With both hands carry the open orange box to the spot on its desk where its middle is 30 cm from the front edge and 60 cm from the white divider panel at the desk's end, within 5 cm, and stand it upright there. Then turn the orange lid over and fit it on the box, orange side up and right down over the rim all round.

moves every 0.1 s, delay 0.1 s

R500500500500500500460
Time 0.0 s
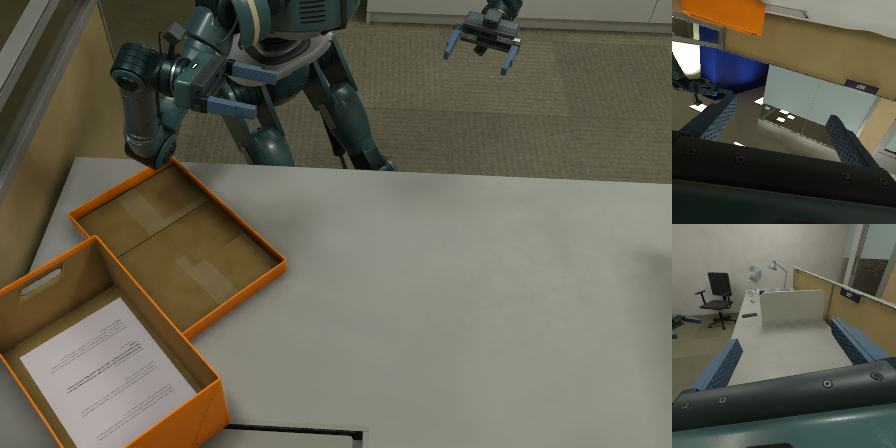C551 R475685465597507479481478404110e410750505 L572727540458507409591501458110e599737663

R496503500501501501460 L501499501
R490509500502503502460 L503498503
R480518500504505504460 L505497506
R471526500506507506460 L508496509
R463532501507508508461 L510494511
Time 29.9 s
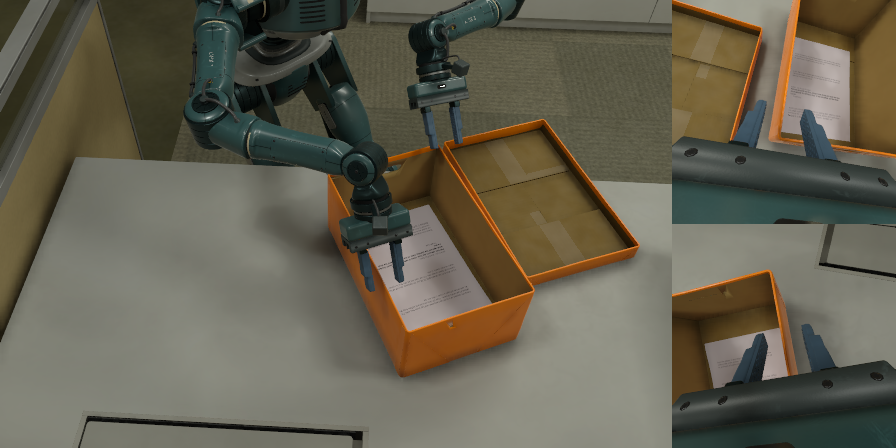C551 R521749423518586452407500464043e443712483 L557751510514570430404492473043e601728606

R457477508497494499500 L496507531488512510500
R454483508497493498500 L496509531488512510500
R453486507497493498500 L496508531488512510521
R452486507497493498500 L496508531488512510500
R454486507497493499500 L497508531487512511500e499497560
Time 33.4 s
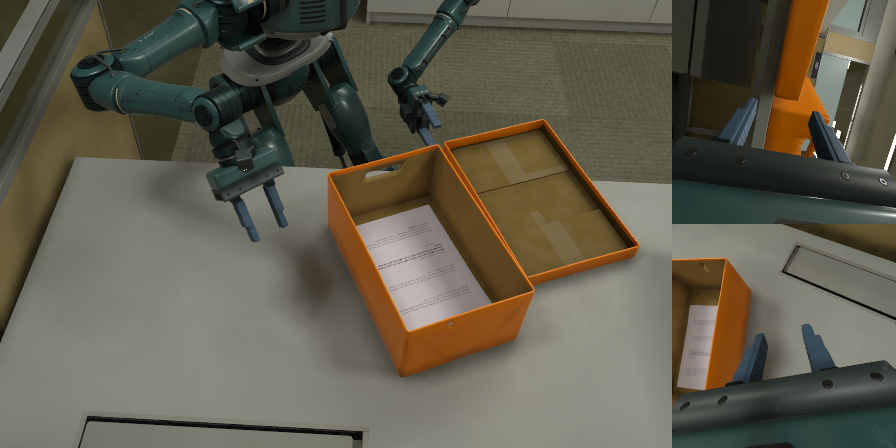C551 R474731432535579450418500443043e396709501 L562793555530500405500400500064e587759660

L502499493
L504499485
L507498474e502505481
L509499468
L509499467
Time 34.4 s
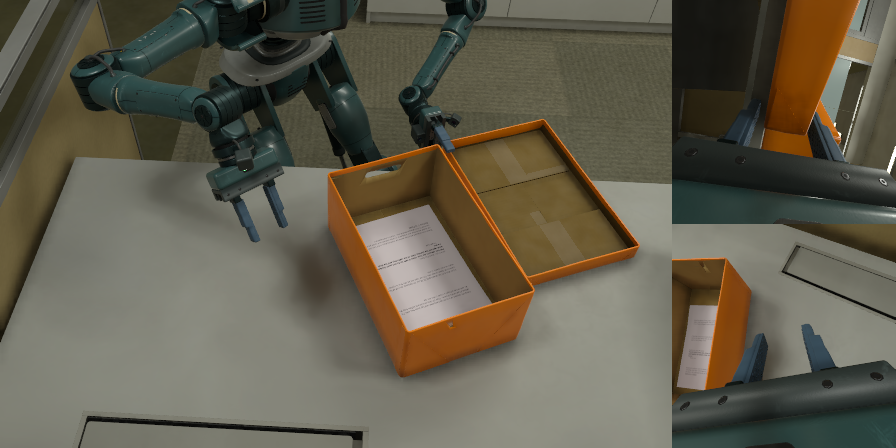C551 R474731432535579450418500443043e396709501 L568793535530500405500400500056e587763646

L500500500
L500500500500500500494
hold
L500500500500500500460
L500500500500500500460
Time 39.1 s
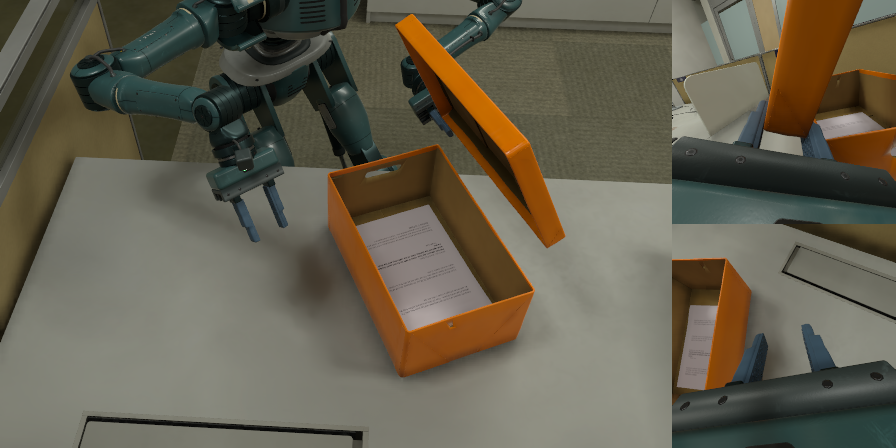C551 R474731432535579450418500443043e396708501 L565746513533489406420549466038e600739616

L499498492505497482500
L499499493505498482500
L499500493505497481500
L499500494506497481500
L499500495506497482500
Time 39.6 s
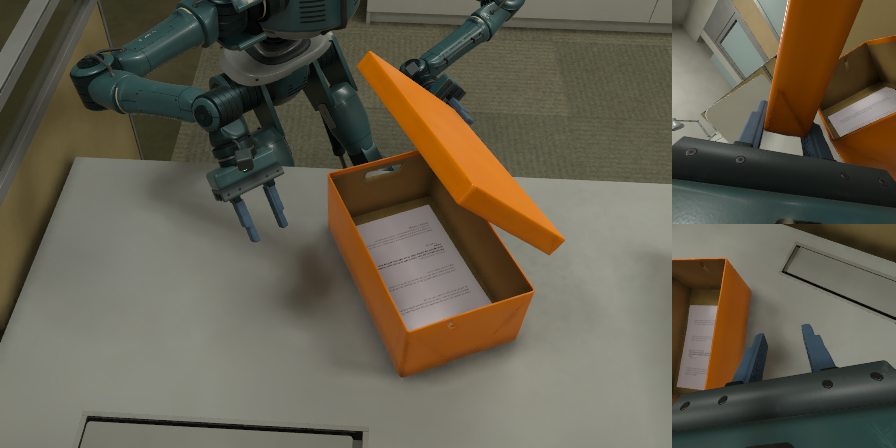C551 R474731432535579450418500443043e396708501 L564746509534488407444577470038e600735610

L500500496505497482500
L500500496504497482500e500490490
L500500497504497483500
L499500498504498486500
L499500499504498488500
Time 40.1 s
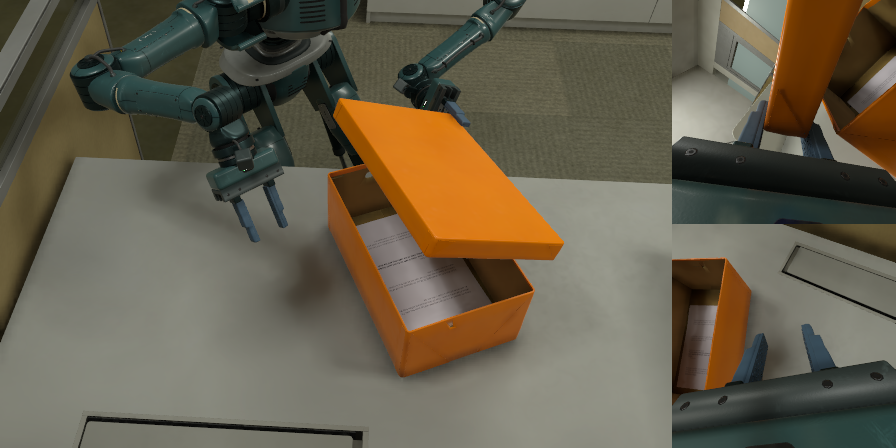C551 R474731432535579450418500443043e396709501 L564746507534487407473594477038e600731605

L500499500502498491500
L500499500501499494500
hold
hold
L500504500500500499500
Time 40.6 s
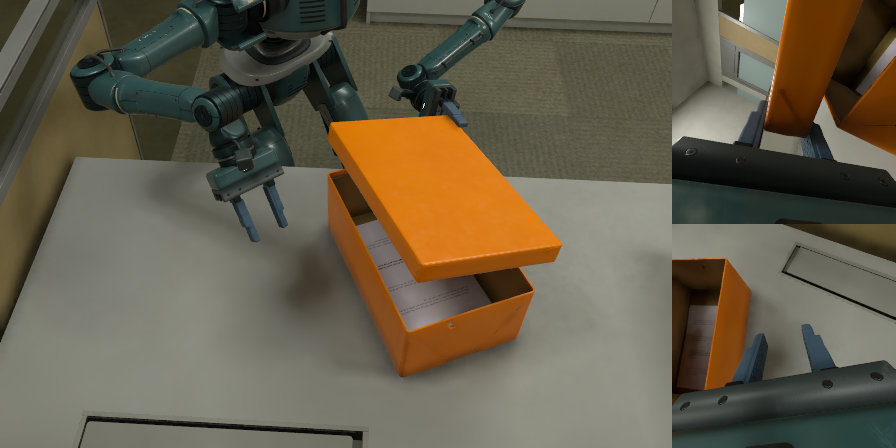C551 R474731432535579450418500443043e396709501 L564746507534487407486597481038e600730604

L499509499502500497500
L498514498504500495500
L497517496505499494500
L497520495505499495500
L497520495505500496500
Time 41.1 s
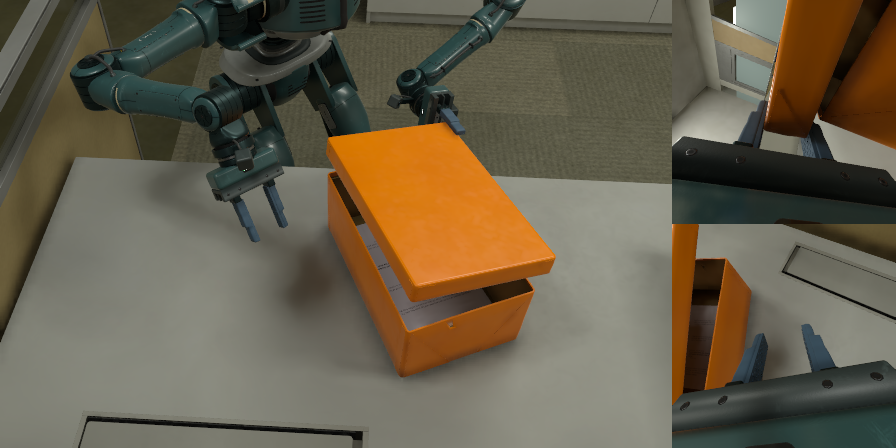C551 R474731432535579450418500443043e396709501 L564753506534490406494599488038e598731602

L498515497505500497500
L499509499504500498500
L500505499503500498500
L500505499503500498500
L500505499502500498500
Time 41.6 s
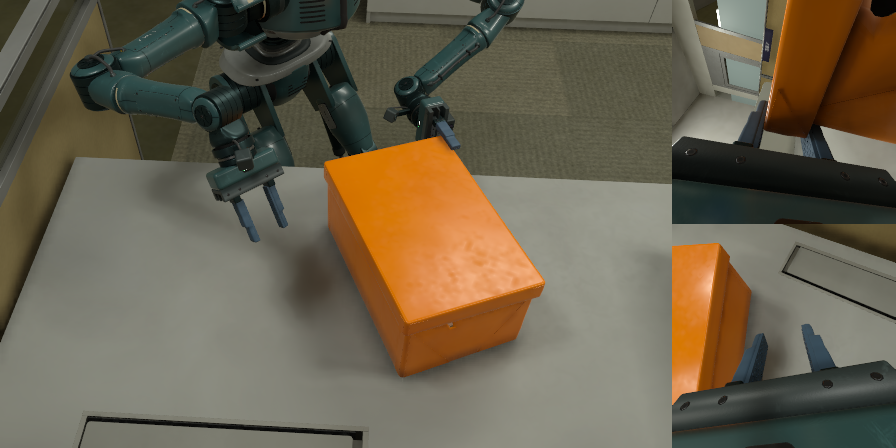C551 R474731432535579450418500443043e396709501 L563759505534497406499600497038e597731601

L499504500502500498500
L500502500
hold
hold
L500501500501500499520
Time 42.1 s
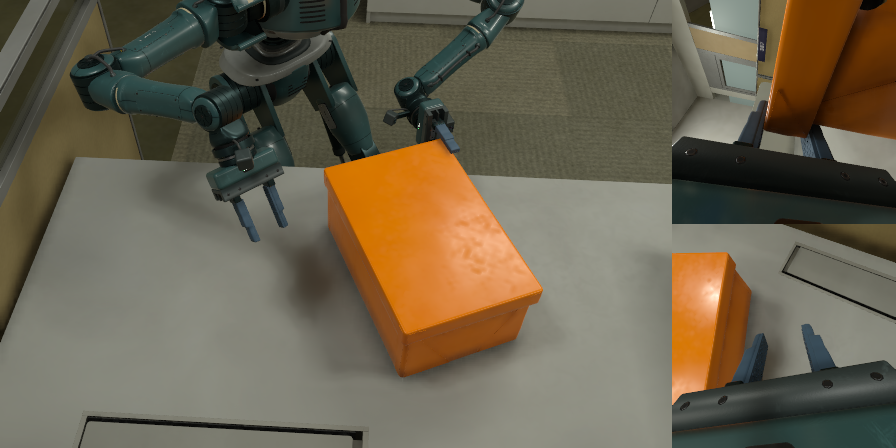C551 R474731432535579450418500443043e396709501 L563761505534499406501600500038e597731601

hold
hold
hold
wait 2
L502500503
L506500508e504495505
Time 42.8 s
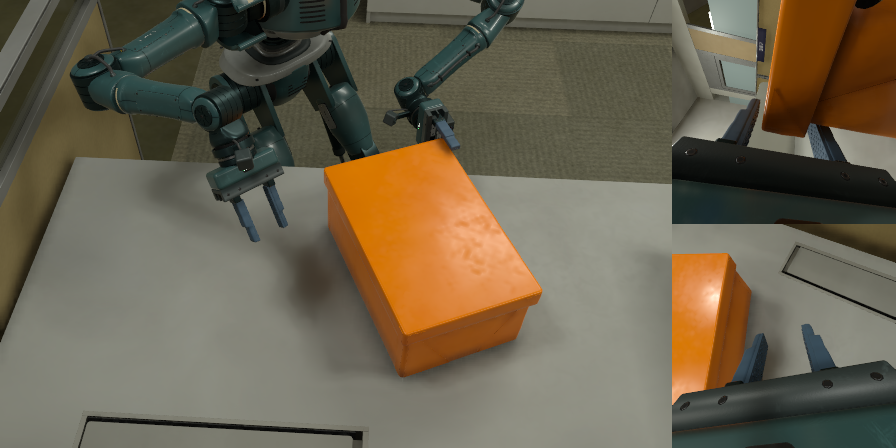C551 R474731432535579450418500443043e396709501 L563761505534500406502600501058e597731601

L511499515
L515497523
L518496531
L519494536
L517494535
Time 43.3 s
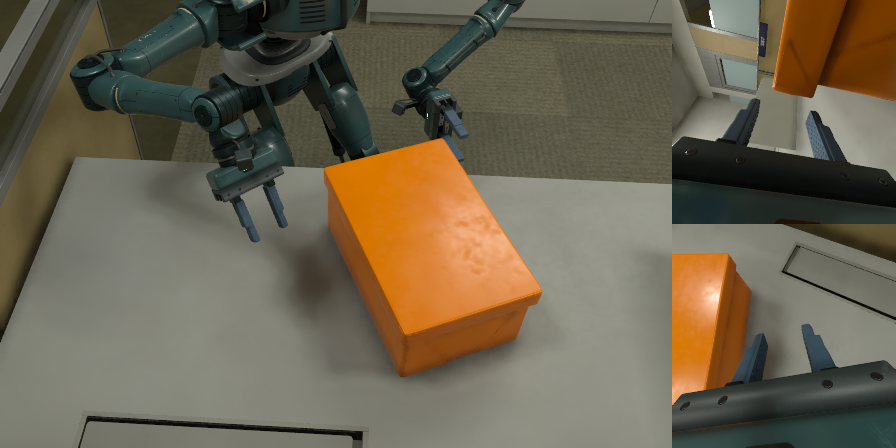C551 R474731432535579450418500443043e396709501 L570760516534500406502600501058e604727614

L514494530
L511495523
L508497517
L505498511
hold
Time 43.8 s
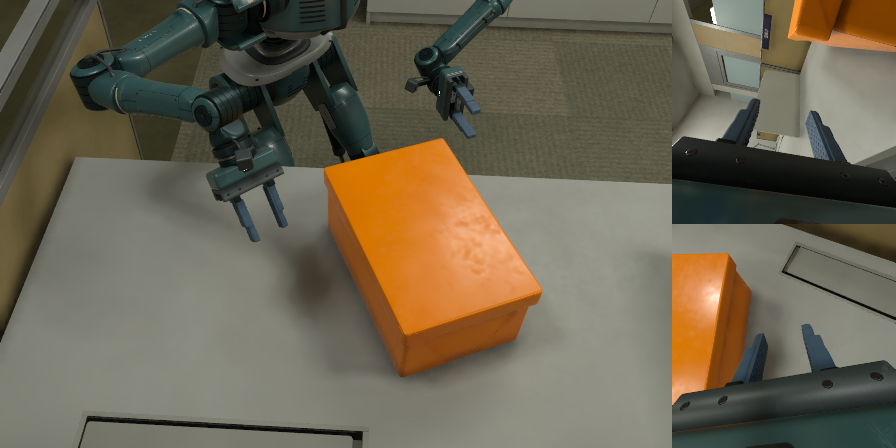C551 R474731432535579450418500443043e396709501 L576757529534500406501600501058e607724627

hold
hold
hold
hold
hold
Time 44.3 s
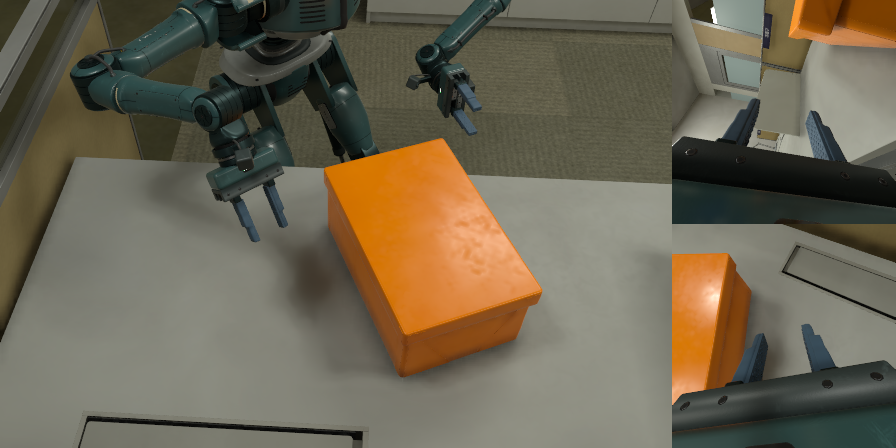C551 R474731432535579450418500443043e396709501 L576757529534500406502600501058e607724627

hold
hold
hold
hold
hold
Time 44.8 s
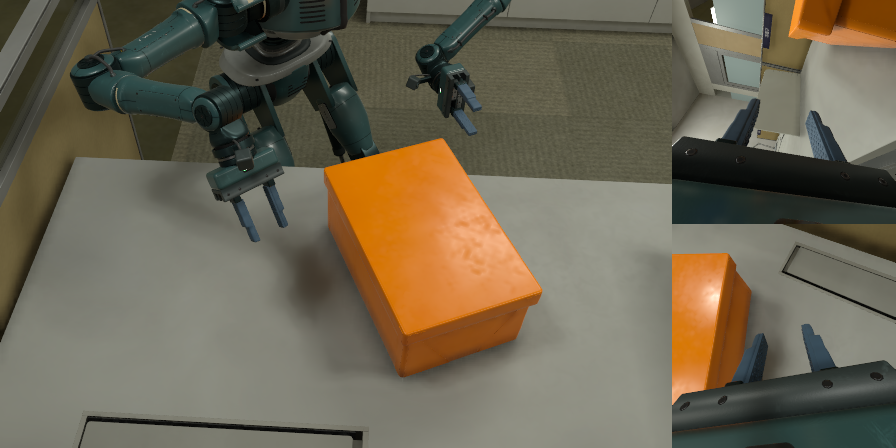C551 R474731432535579450418500443043e396709501 L576757529534500406502600501058e607724627

done
